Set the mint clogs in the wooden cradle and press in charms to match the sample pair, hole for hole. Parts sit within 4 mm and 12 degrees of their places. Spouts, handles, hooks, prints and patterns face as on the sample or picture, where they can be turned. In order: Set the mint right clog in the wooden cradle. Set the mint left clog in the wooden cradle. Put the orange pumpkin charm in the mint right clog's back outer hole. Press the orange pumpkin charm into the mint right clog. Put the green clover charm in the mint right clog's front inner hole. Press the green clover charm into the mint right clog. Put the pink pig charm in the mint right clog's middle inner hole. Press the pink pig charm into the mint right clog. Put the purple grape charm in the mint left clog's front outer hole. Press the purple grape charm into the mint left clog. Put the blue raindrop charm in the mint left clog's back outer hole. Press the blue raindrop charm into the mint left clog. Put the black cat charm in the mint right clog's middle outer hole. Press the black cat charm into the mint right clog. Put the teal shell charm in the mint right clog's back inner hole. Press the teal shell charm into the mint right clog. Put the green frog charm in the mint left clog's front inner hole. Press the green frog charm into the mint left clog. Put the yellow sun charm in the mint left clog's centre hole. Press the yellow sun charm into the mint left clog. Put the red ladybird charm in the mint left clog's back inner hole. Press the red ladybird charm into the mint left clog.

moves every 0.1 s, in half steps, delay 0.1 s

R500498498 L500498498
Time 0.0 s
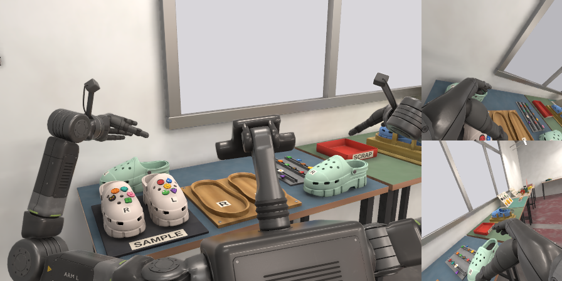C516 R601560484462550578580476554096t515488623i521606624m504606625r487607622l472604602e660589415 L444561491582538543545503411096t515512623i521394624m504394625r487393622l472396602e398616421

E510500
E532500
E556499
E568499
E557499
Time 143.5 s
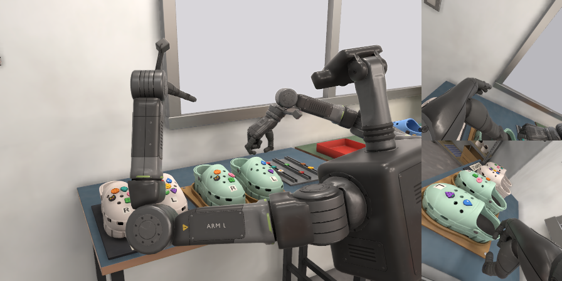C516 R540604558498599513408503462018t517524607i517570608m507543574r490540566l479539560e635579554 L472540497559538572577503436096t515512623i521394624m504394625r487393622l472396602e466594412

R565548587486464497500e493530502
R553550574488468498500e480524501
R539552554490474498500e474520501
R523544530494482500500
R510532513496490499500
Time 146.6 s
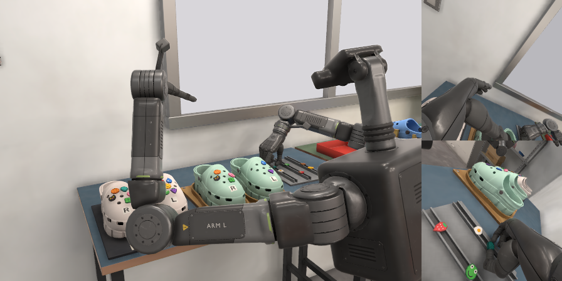C516 R555626578499600499427498432008t517529607i518561608m507543574r490540566l479539560e632590554 L472540497559538572577503436096t515512623i521394624m504394625r487393622l472396602e466594412

Rt500502498i500498498m500500497r500500497l500500497
R503492499
R503478499t500501499m500500497r500500497l501500497
R500456496499504502500m500500497r500500497l501501498
R497438492499508504500r500501498
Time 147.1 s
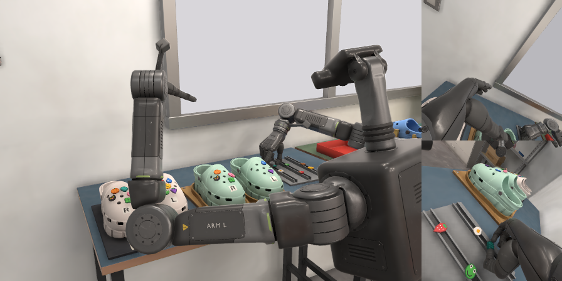C516 R555623578499600499427498432008t517530607i518561608m507543571r490540563l479539556e632590554 L472540497559538572577503436096t515512623i521394624m504394625r487393622l472396602e466594412

R491428479500518504500l500501499
R480426462500528506500e528474500
R470432445499536508500
R464440437498540510500
R460452431498542510500
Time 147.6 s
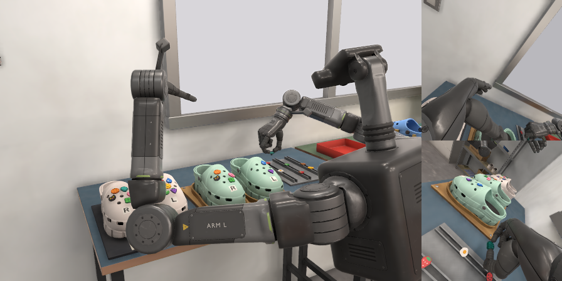C516 R550608571494600499415494448008t517529607i518561608m507543569r490541561l479540555e637584554 L472540497559538572577503436096t515512623i521394624m504394625r487393622l472396602e466594412

R458458430498542512500
R459464428498542512500
R458470426498542512500e509480499
R458472426498542510500e503474499
R458474426498542510500e487472499
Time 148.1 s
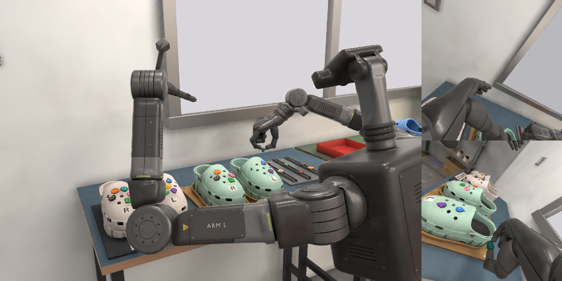C516 R539599554485599502403486480008t517529607i518561608m507543569r490541561l479540555e642581554 L472540497559538572577503436096t515512623i521394624m504394625r487393622l472396602e466594412

R457476428498542510500e477472500
R456480425498542512500e464472499
R454480424498542512500e456466498
R456480425498542512500e438470495
R455482427498542510500m500501499r499500499e428464492
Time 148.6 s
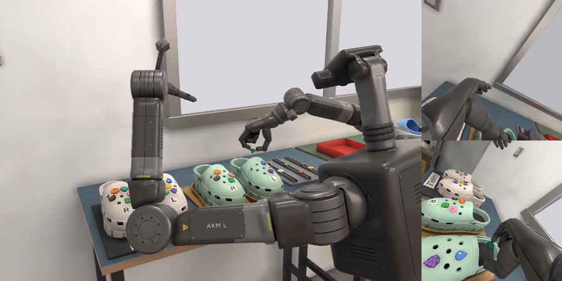C516 R528594537478597507403478514008t517529607i518561608m507543569r490541561l479540555e637574554 L472540497559538572577503436096t515512623i521394624m504394625r487393622l472396602e466594412

R455484427498542510500t500503499i501496499e415466486
R455486429498542510500m500500498r500501499l500500499
R457490430498542510500r500501499
R455494433498542510500r500501499
R454498435498542510500
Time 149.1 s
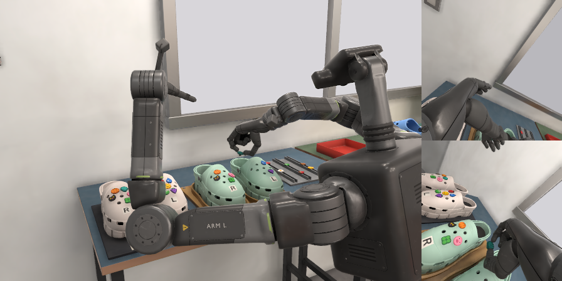C516 R517591520474596514416471545007t517530607i518561609m507544567r490542560l479540554e616566550 L472540497559538572577503436096t515512623i521394624m504394625r487393622l472396602e466594412

R458504443498540510500
R462512453498536510500t500501499e413486453
R471522469499528508500m500500501
R480528486500518506500
R490524498501510503500r500500501l500500501
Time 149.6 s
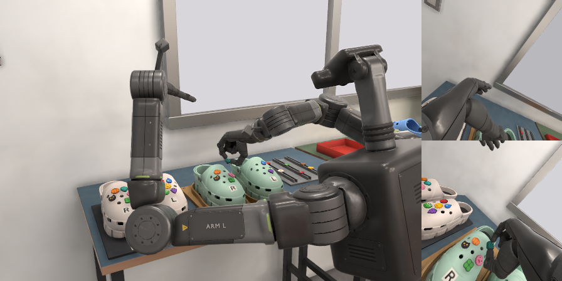C516 R507594509472594521434466567007t518530607i518561609m507544567r490542560l479540554e594561540 L472540497559538572577503436096t515512623i521394624m504394625r487393622l472396602e466594412

R497512501500506500500
R502502501500502500500
hold
hold
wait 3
R504498501
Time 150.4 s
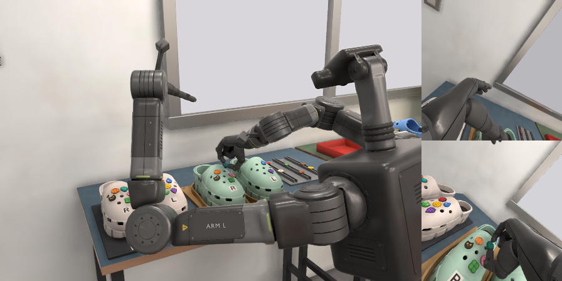C516 R506597509473594522437465569007t518530607i518561609m507544568r490542561l478540555e591563538 L472540497559538572577503436096t515512623i521394624m504394625r487393622l472396602e466594412

hold
hold
hold
R500506504500504500500
R497516507499506502500
R497522507
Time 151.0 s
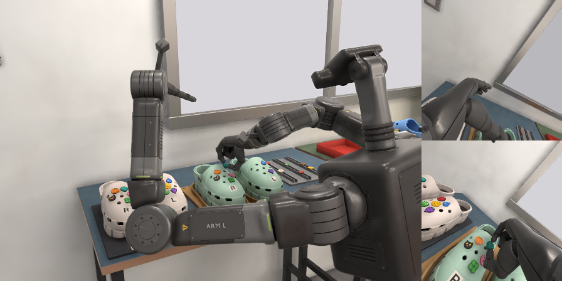C516 R506598510473594522438465570007t518530607i518561609m507544568r490542561l478540555e592563538 L472540497559538572577503436096t515512623i521394624m504394625r487393622l472396602e466594412

R498520506
R499512502
hold
hold
hold
Ri500497498
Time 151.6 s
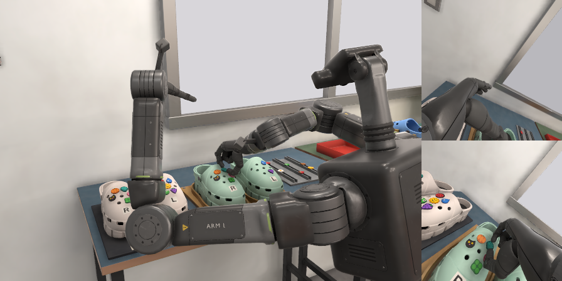C516 R505601511472594522439465571007t518530607i518561609m507544568r490542561l478540555e591566539 L472540497559538572577503436096t515512623i521394624m504394625r487393622l472396602e466594412

Rt500500499i500499500
Rt500499500i500501500
Rt500498500
Rt500497501i500503500
Rt500497501i500503500
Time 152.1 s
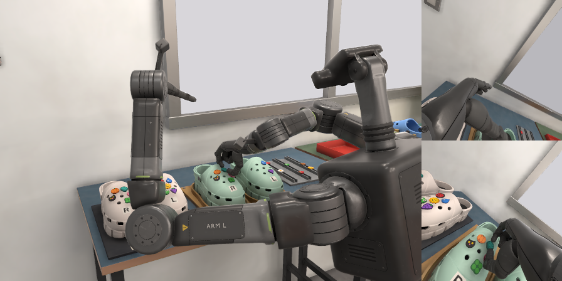C516 R505601511473594522439465571009t518529606i518562609m507544568r490542561l478540555e591566539 L472540497559538572577503436096t515512623i521394624m504394625r487393622l472396602e466594412

Rt499495501i499506500m500500501r500500501l500500501
Rt499494501m500500504r500499503l500500502
Rt499495500i499502499m500500505r500498503
Ri500500499r500499503l500500502
Rt500498500m499500503r500500502
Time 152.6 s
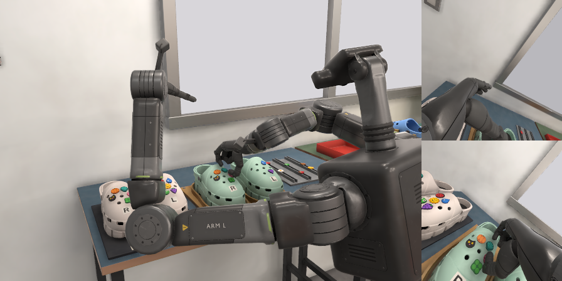C516 R505601511473594522439465571017t517524606i517568608m507543572r490540564l478540557e591566539 L472540497559538572577503436096t515512623i521394624m504394625r487393622l472396602e466594412

R504494500r500500502
R504492500t501500500
R503488497l501499502
R502488494t501503500
R502490494t500503500l501499501
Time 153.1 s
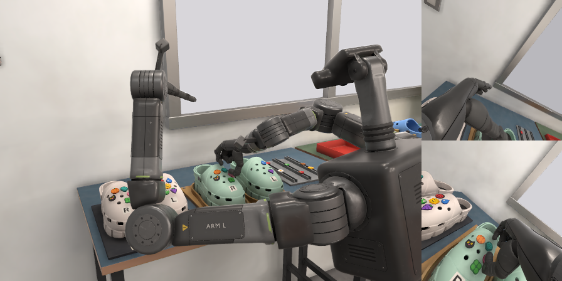C516 R505600511473594522439465571017t517523606i517568608m506543574r490540566l478540559e591566539 L472540497559538572577503436096t515512623i521394624m504394625r487393622l472396602e466594412

R503494497
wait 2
Rt500504500i500495500
hold
Ri500495500
Rt500502500i501495500
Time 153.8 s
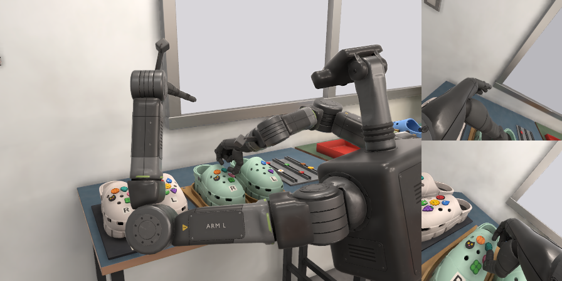C516 R505600510472594522439465571010t517529606i518564608m506543574r490540566l479539559e590565538 L472540497559538572577503436096t515512623i521394624m504394625r487393622l472396602e466594412

Rt500502500i501495500
Rt500503500i501495500
Rt500503500i500495500
Rt500503500i500495500
Rt500503500i500495500
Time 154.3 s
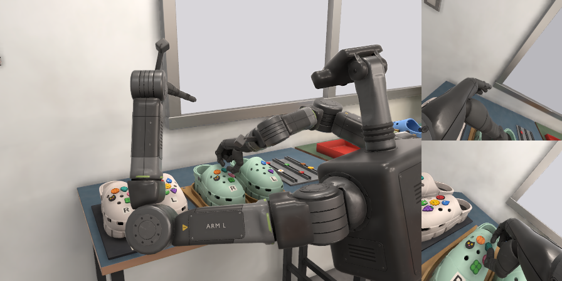C516 R505600510472594522439465571003t517533607i519557608m506543574r490540566l479539559e590565538 L472540497559538572577503436096t515512623i521394624m504394625r487393622l472396602e466594412

Rt500504500i501495500
hold
Rt500504500i500498499
R502500501i500499499
Rt500504500
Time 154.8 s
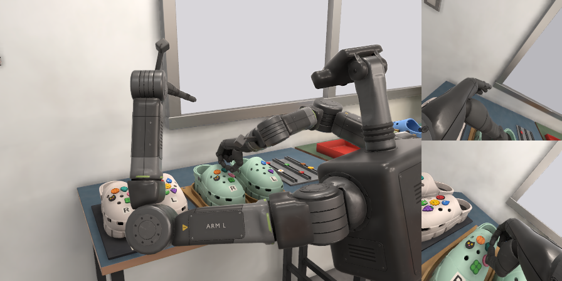C516 R505600510472594522439465571000t517538607i519552608m506543574r490540566l479539559e591565538 L472540497559538572577503436096t515512623i521394624m504394625r487393622l472396602e466594412

Rt500505500
Rt501506496i501494496m500500499r500500499l500500499
R502500501t501502498i501496498m500500497r500500497l500500497
hold
Rm500500497r500500497l500500497
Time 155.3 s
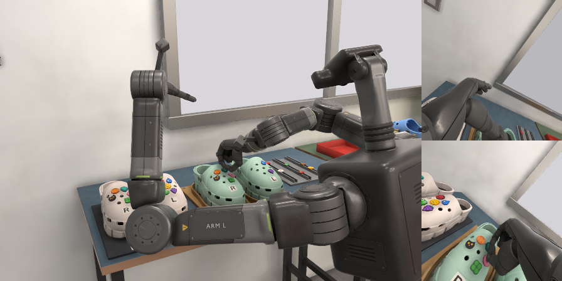C516 R505600511472594522439465571000t517540606i519551608m506543573r490540565l479539558e590565538 L472540497559538572577503436096t515512623i521394624m504394625r487393622l472396602e466594412

R503500499i500498499m500500497r500501498l500501498
Rt500502499r500501498
R503500499
R502500501
R502502501i500499499
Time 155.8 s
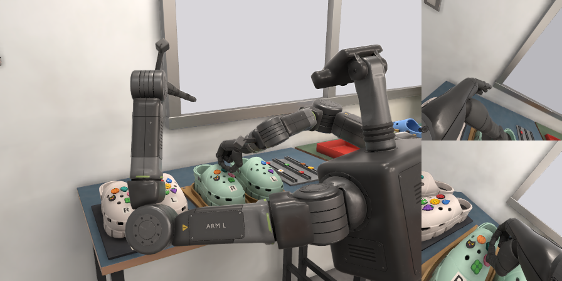C516 R505601511472594522439465571000t517540607i519551608m506543569r490541561l478540555e590566538 L472540497559538572577503436096t515512623i521394624m504394625r487393622l472396602e466594412

R501504503t500502499
R501504503
R499510502e495500496
R497520503t502510494i502491494
R495528507t503518488i504484488m500501499r500501499l500500499
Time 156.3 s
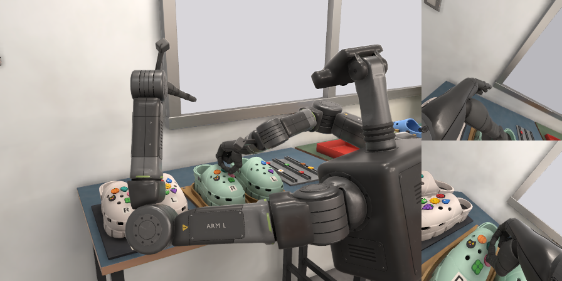C516 R505602511472593522439465571000t517540606i519551607m506543569r490541561l478540555e590566538 L472540497559538572577503436096t515512623i521394624m504394625r487393622l472396602e466594412

R493536508t504522484i505480484m500500497r500501498l500501498
R495538509i505480485r500500497
R495538509m500500497r499501497l500501498
R497528507t504522486l500501498
R503510503m500501498r500501498
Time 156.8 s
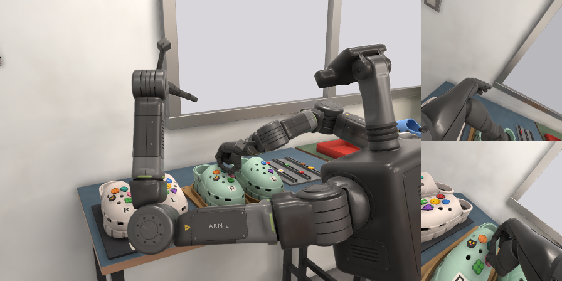C516 R504602511470593523440463571000t517541604i520551605m506544565r490542558l478541553e590567538 L473540496559538572577503436096t515512623i521394624m504394625r487393622l472396602e466594412

R506502502m500501498
R506500500t504522485r500501499
hold
hold
Ri505480484
